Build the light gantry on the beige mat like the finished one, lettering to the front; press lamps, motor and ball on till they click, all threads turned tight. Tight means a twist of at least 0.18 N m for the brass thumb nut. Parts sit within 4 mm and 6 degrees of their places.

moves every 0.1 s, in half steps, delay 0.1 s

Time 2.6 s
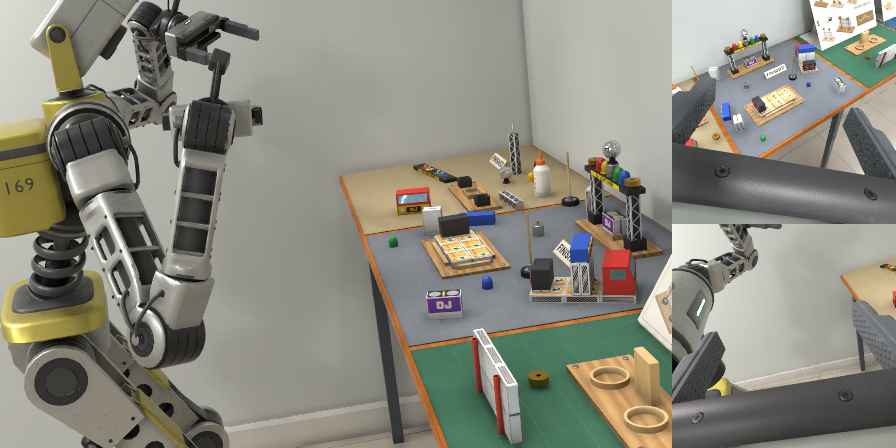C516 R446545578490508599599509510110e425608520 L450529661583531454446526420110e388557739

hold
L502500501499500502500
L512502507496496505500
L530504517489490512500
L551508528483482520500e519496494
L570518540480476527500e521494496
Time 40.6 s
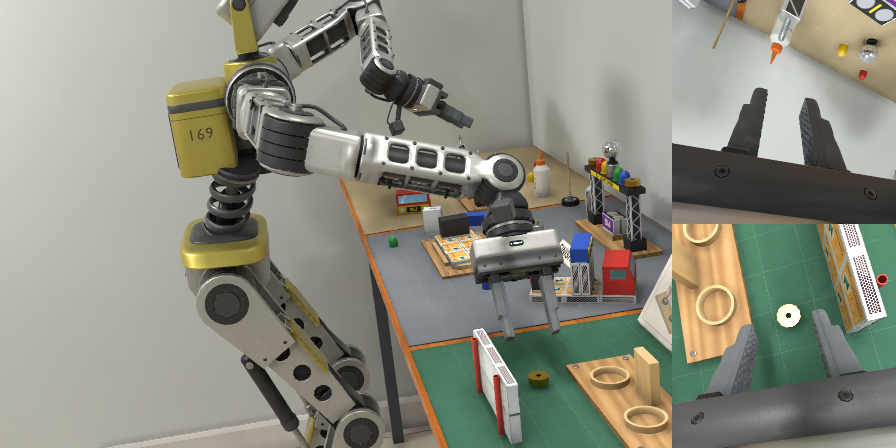C516 R545618503502577437400500497047e475553543 L558587701579559515469519593029e512526759

L519496539468454493500e496500509
L518496543464450491500e494502511
L517496548463444490500e496500509
L517496550460440487500e494500511
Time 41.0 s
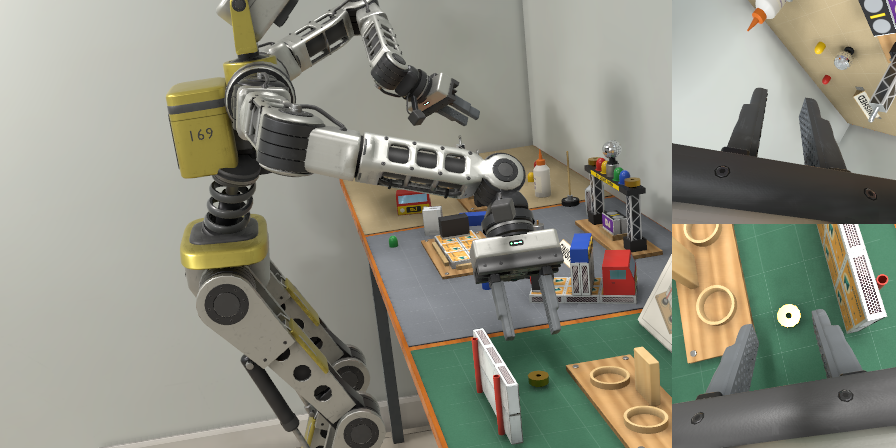C516 R545618503502577437400500497047e475553542 L561586709576560526444539573029e511526761

L516494552456438485500e492502514
L515496556456434482500e492502514
L511496558456430479500e492502514
L509496559455426477500e492502514
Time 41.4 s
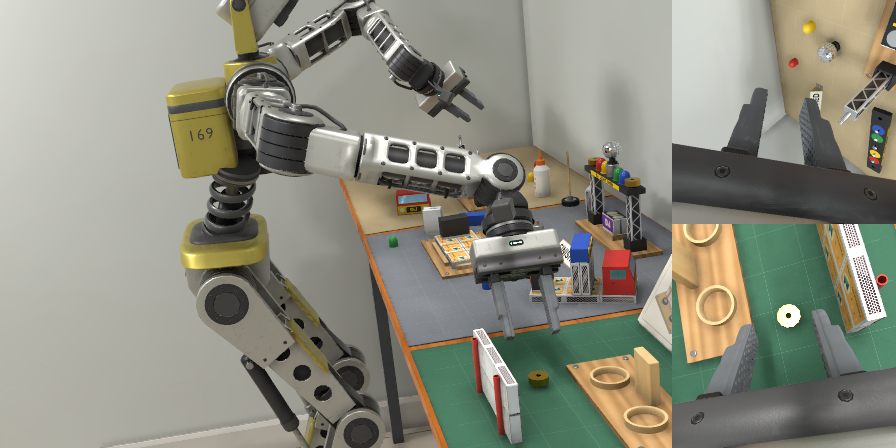C516 R545618503502577437400500497047e475553542 L565585722565564542426565517029e510527764

L506494559458424473500e493502512
L503496560459422472500e492504514
L500496560460420470500e490500513
L497496560462420467500e490502513
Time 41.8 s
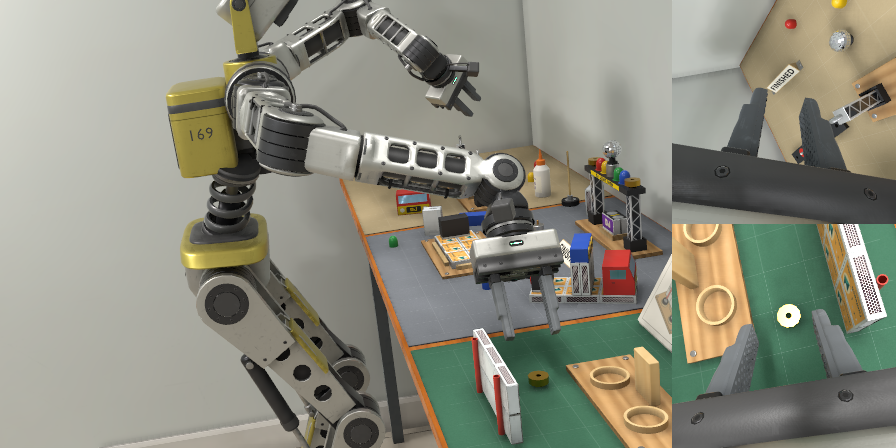C516 R545618503502577437400500497047e475553543 L566584733552567553444574463029e508527767

L495494556466420465500e490504517
L491496556466418465500e492506514
L491498553469418464500e490502513
L487498550474420465500e490502513
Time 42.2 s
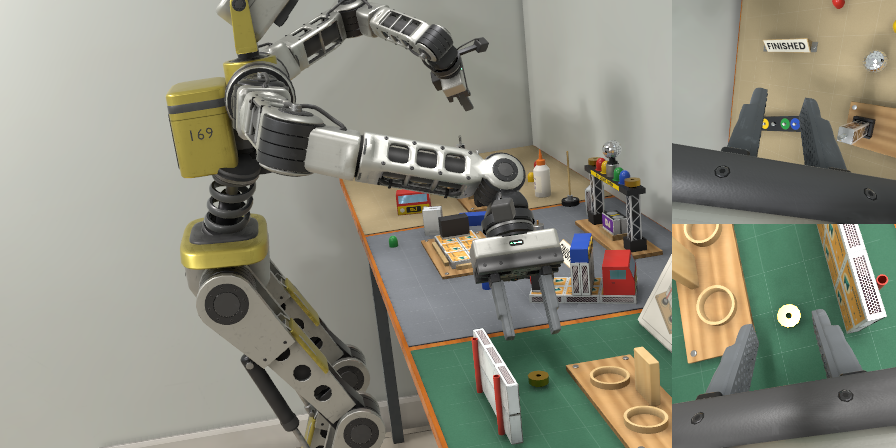C516 R545618503502577437400500497047e475553542 L565583746535572561498565424029e506528770

L487496548478422466500e492502511
L484496545481422466500e492502511
L483498542484424468500e492502511
L484496538486428469500e492504511
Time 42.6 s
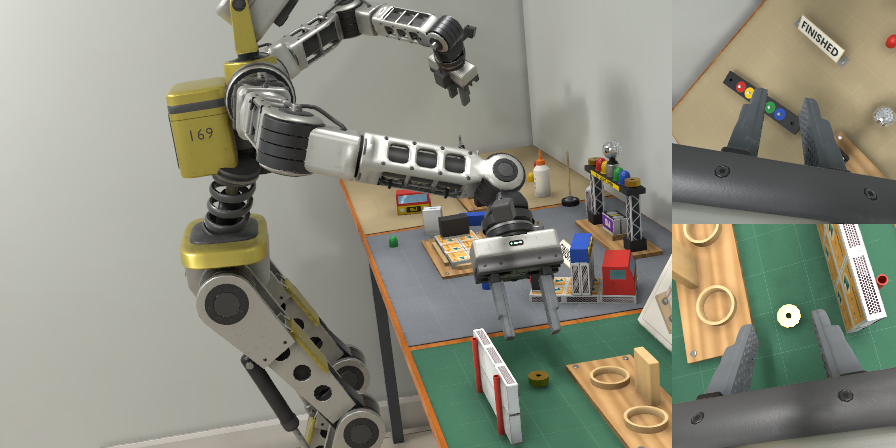C516 R545618503502577437400500497047e475553543 L561583758514577563564541435029e504528773

L485498534489432472500e490500510
L483498530492436474500
L484496528494440475500
L485498524494444478500
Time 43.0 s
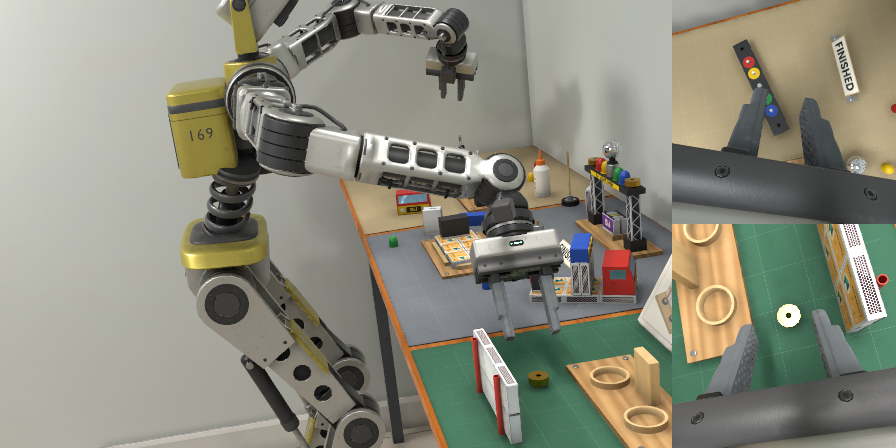C516 R545618503502577437400500497047e475553543 L558582765500580560594520473029e502529775

L486498522496450482500
L488498519496456485500e495496504
L488498516498460486500
L490498513498466489500
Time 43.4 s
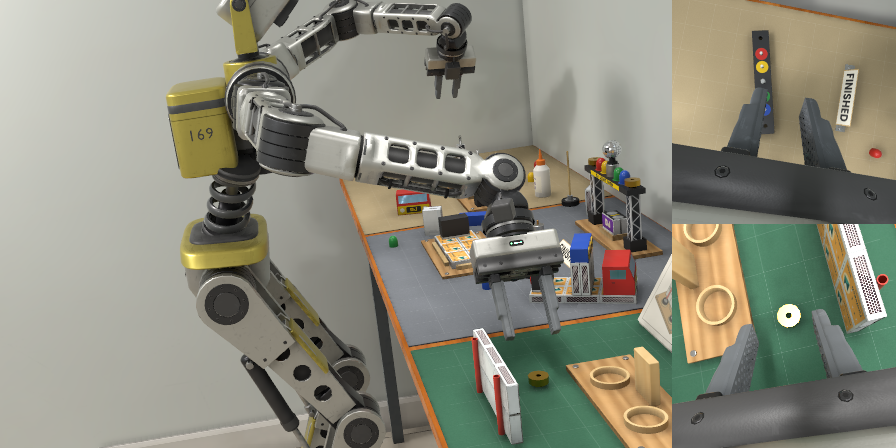C516 R545618503502577437400500497047e475553543 L555582769489583555599507509029e500530777

L493500510499474492500
L495500506500480493500
L496498505501486496500
L498498503
